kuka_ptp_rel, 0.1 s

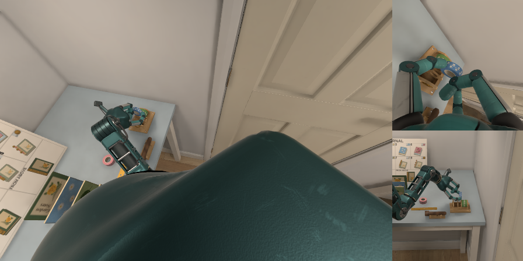R joints 5 14 105 -11 -75 101, 560 -174 106, 31 -79 -53, -67 -58 47, 41, tips 0 -32 145, -19 -11 99, -28 16 152. Torso joints 673. Base. Camera 74 -46 728, 32 -33 -89, -72 -69 0

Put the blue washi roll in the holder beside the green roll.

PTP_REL {A1 -0.05, A2 -0.17, A3 -0.22, A4 -0.12, A5 0.42, A6 0.03}
GRIP(26.5)
